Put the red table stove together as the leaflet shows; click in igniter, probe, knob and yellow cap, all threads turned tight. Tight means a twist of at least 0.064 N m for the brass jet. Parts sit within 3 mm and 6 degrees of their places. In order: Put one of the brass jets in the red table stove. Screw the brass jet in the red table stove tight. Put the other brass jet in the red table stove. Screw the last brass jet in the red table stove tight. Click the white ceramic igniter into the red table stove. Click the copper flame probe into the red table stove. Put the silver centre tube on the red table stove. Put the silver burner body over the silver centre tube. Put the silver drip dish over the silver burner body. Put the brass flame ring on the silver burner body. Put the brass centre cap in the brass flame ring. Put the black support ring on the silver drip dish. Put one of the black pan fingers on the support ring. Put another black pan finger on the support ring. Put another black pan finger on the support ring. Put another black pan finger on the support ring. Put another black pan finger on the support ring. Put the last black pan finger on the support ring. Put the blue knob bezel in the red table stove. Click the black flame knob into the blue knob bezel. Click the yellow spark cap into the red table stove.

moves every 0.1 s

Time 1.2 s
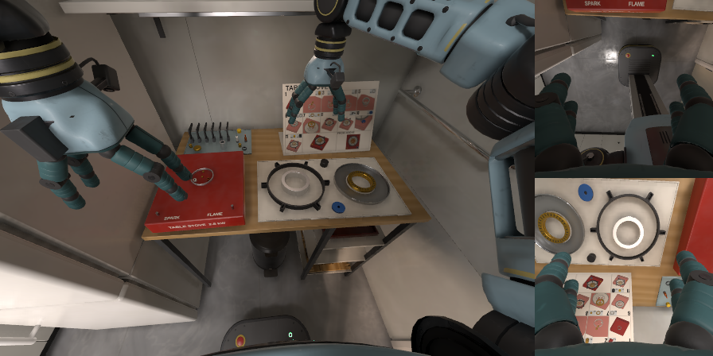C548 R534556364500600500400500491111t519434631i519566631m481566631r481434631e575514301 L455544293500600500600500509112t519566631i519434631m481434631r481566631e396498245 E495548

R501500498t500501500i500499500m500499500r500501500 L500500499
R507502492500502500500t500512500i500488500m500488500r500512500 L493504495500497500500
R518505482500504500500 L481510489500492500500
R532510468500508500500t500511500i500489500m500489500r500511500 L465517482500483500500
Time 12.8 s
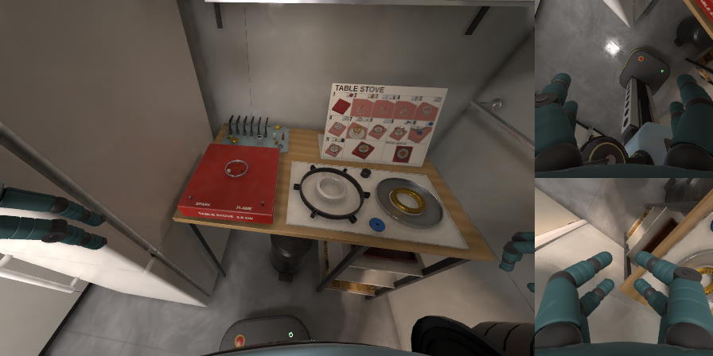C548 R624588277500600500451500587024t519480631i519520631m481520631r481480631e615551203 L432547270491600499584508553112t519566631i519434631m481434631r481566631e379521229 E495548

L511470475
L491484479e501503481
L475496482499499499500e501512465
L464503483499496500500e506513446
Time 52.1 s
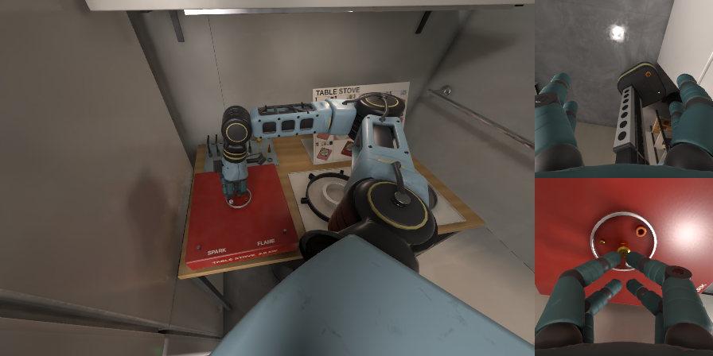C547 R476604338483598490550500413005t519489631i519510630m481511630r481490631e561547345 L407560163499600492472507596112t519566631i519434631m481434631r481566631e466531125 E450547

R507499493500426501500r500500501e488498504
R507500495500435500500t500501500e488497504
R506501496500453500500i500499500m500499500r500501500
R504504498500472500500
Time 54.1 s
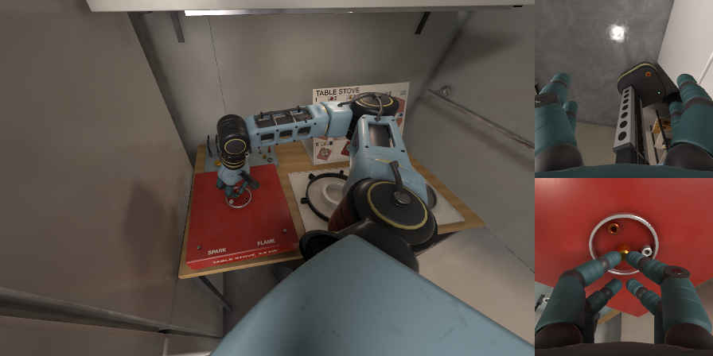C547 R477606344488598514425500434004t519489631i519510631m481510631r481490631e559547346 L407561163499600492472507596112t519566631i519434631m481434631r481566631e466531125 E450547

R510504505501580501500e482499505 Le501500500
R511504503501581500500e481499506
R511504500501581500500e481499505
R511504499501581500500e483499504
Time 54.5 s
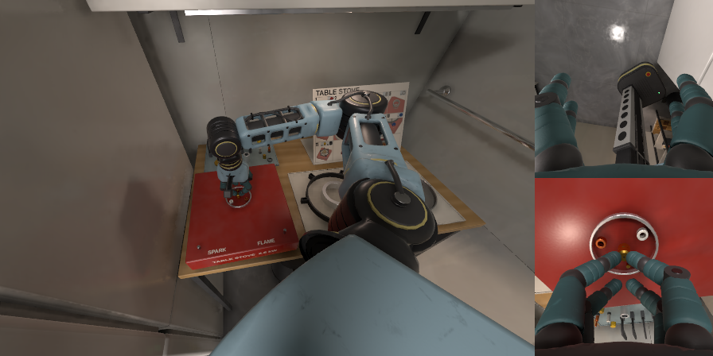C547 R480606345503598519401500513004t519490631i519510631m481510631r481490631e553547348 L407561163499600492472507596112t519566631i519434631m481434631r481566631e466531126 E450547

R510504496501580500500
R510504495501581500500
R508504493500581499500t500502499
R506504492500581499500
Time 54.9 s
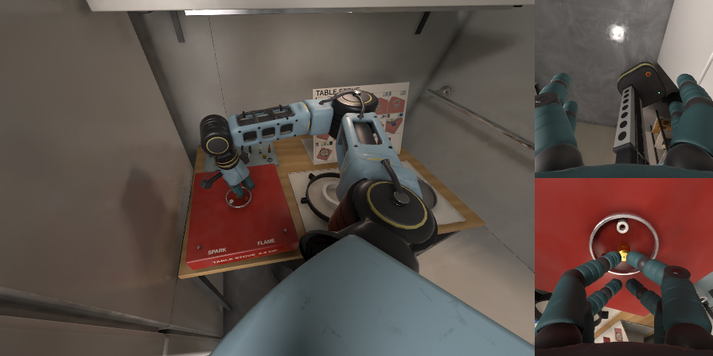C547 R482606343514598512436500576004t519490632i519510631m481510631r481490631e550547349 L407561163499600492472507596112t519566631i519434631m481434631r481566631e466531126 E450547

R504504491500580499500e496502501
R502504490500580499500 Le498503499
R500504490500581499500
R498504490500581499500e508501500
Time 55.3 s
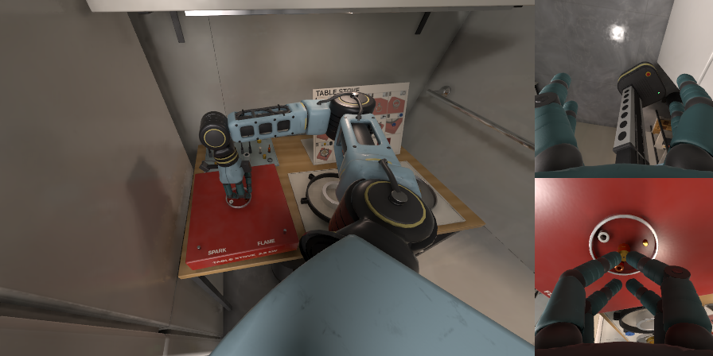C547 R483606340518598495525500597004t518490631i519510631m481510631r481490631e549548349 L407561163499600492473507596112t519566631i519434631m481434631r481566631e466531125 E450547

R497504492500575499500i500498499e509501498
R496504493499565499500e510500498
R497503495499548499500t500503499
R499503497499530499500i500498500
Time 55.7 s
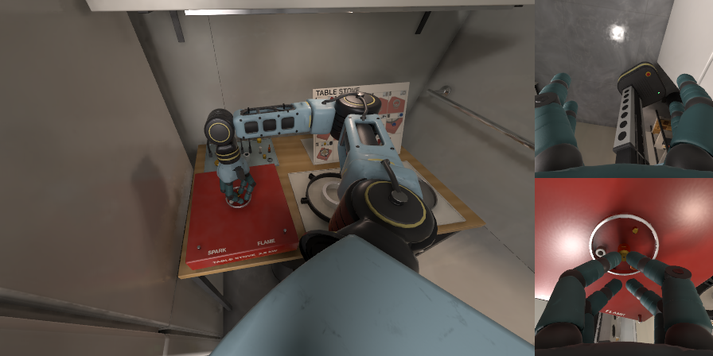C547 R482606337511598484582500557004t518490631i519510631m481510631r481490631e552548348 L407561163499600492472507596112t519566631i519434631m481434631r481566631e466531125 E450547

hold
R501503499
hold
hold
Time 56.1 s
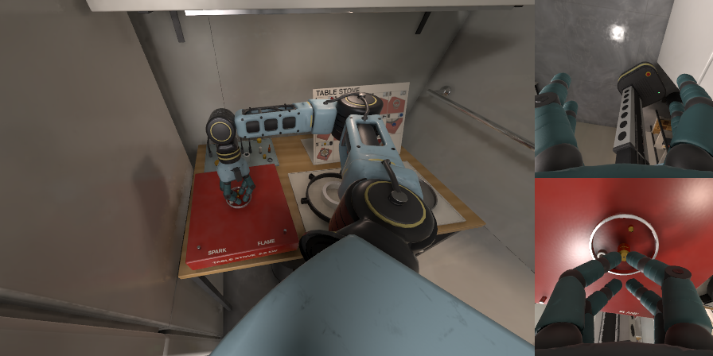C547 R481606337509598483589500546004t518490631i519510631m481510631r481490631e553548348 L407561163499600492472507596112t519566631i519434631m481434631r481566631e466531125 E450547

Rt501501499i500499500m500501500r500499500
R502498499t501498500i500502500m500504500r500496500
R502494499499498500500t500497500i500503500
R503493501499486500500t500497500i500504500
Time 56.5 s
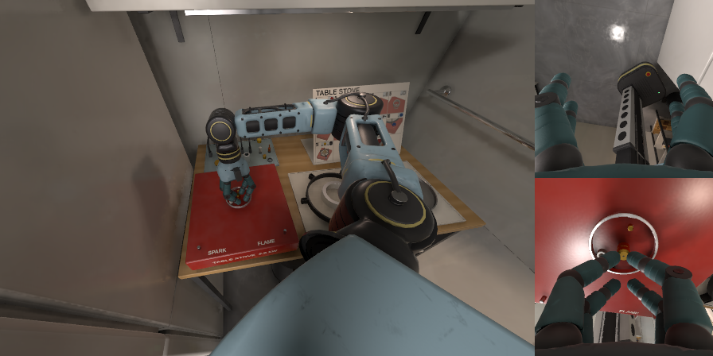C547 R481605337509598483589500546007t519488631i519512631m481512631r481488631e553548348 L407561163499600492472507596112t519566631i519434631m481434631r481566631e466531125 E450547

R504494502500471500500
R505496504500452500500
R506498506500437500500
R505499508500428500500e491498501
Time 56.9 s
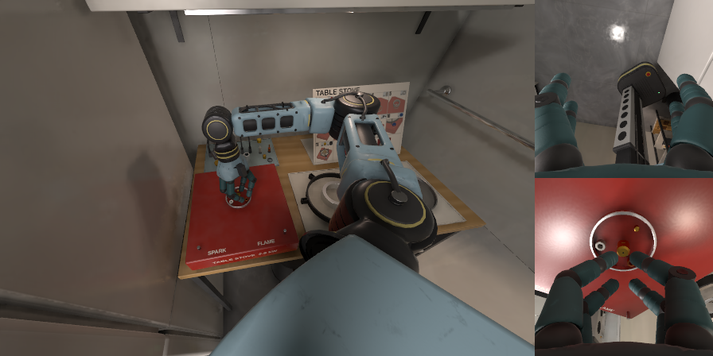C547 R483604338515598488563500578011t519486631i519514631m481514631r481486631e551548348 L407561163499600492472508596112t519566631i519434631m481434631r481566631e466531125 E450547

R504500509500423500500e492495500
R502500509500421500500
R501500509500421500500
R499499509500421499500
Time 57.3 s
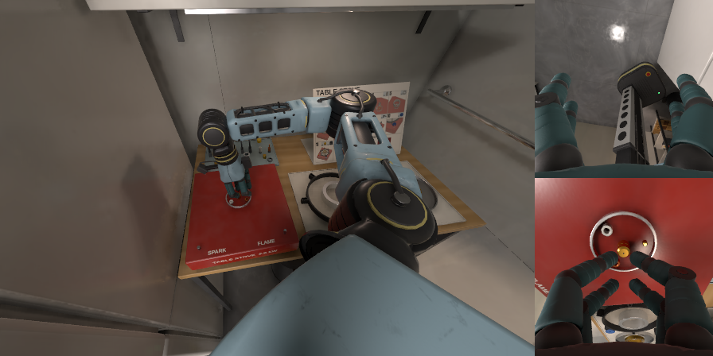C547 R484604341519598501496500600012t519486631i519514631m481514631r481486631e549546349 L407560163499600492472508596112t519566631i519434631m481434631r481566631e466531125 E450547

R497499509501421500500
R494500508501420500500
R493500506501420500500t500504500i500496500m500496500r500504500e513499497
R491500504500420500500t500505498i500491497m500491497r500509497e515499497
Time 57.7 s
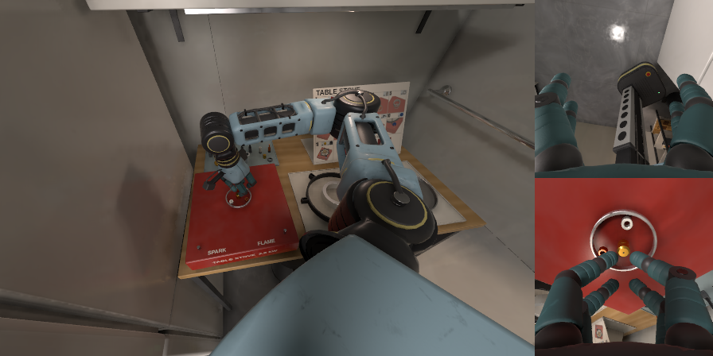C547 R482604344510598517416500554011t519487631i519514631m481514631r481486631e551547348 L407560163499600492472508596112t519566631i519434631m481434631r481566631e466531125 E450547

R491499502500421499500t500503500i500496500m500496500r500504500e516498496
R491499500500421500500t500506498i500490496m500489496r500511496e519500495
R491499498501421500500t500514493i500479489m500479488r500521488e519500494
R491500496501420500500t500502500i500496499m500496499r500504499e519502495
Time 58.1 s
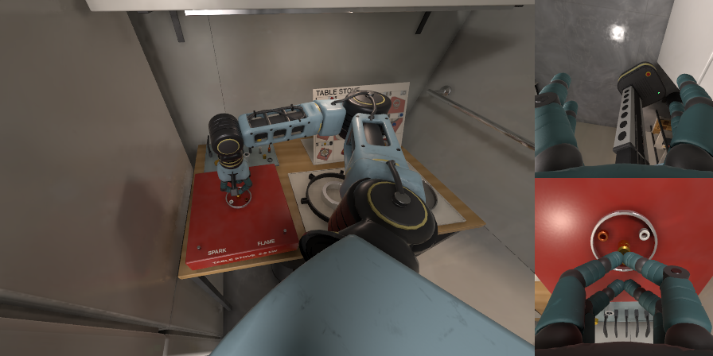C547 R478604345495598519404500474000t519493629i519505628m481506629r481494629e557547347 L407561163499600492472508596112t519566631i519434631m481434631r481566631e466531125 E450547

R492500494501420500500t500497502i500505503m500504502r500496502e517501494
R494500492500420500500t500496502m500505502r500495502e515501495
R496500491500421500500e512501495
R497500490500421501500e508500496
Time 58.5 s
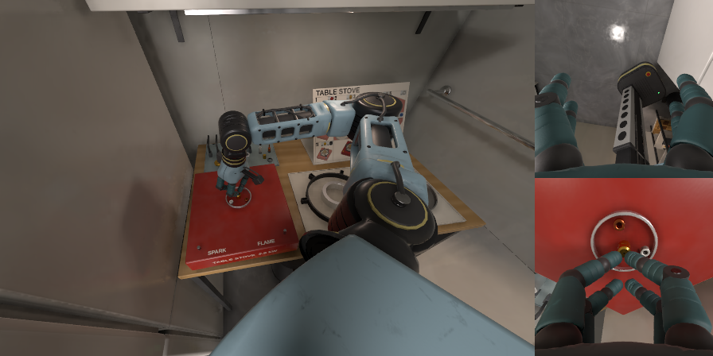C547 R476604343484598510447500415002t519490631i519509631m481509631r481491631e561547345 L407561163499600492472508596112t519566631i519434631m481434631r481566631e466531125 E450547

R499499490500421501500m500501500
R501499490500420501500t500501500
R504499490500420500500
R506500491500420500500m500499500
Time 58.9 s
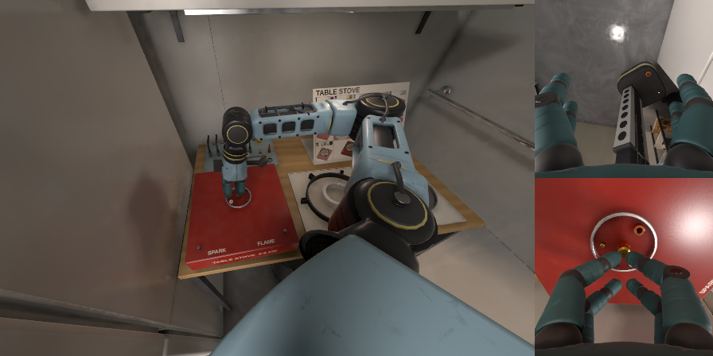C547 R475604339482598492538500408003t519490631i519510631m481510631r481490631e562547345 L407561163499600492472507596112t519566631i519434631m481434631r481566631e466531125 E450547

R507500492500422501500r500501500
R507500494500430501500
R507500495500441501500e488498504 Le500500500
R505502497500460500500
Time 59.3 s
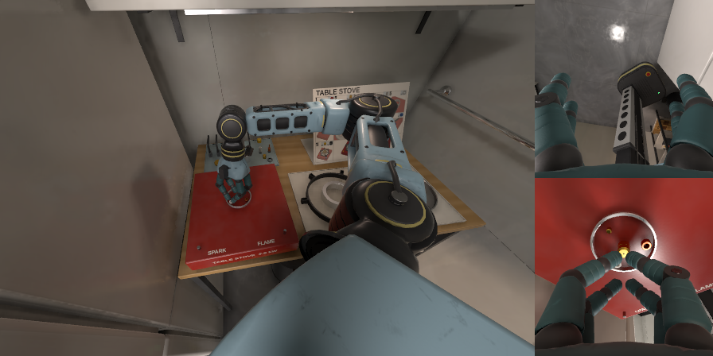C547 R478604337492598482592500460003t519491631i519510631m481510631r481490631e558548346 L407561163499600492472508596112t519566631i519434631m481434631r481566631e466531125 E450547

R503504498
R502507499
R501507500500499500500
R499506501500513500500
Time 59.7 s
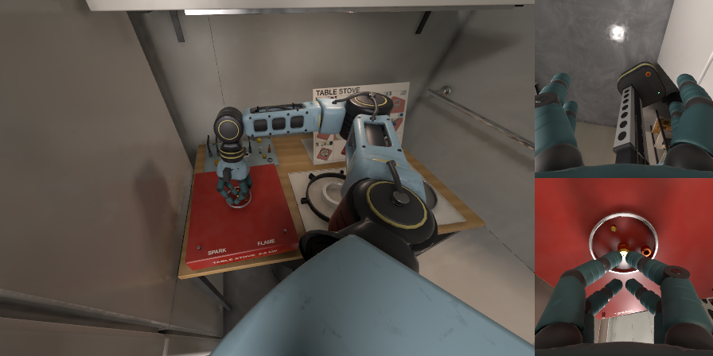C547 R478605336496598481598500478003t519491631i519510631m481509631r481491631e557547347 L407561163499600492472507596112t519566631i519434631m481434631r481566631e466531125 E450547

R497505501500529500500
R495504503500549500500t499499501
R494504505500564501500
R494504507499573501500
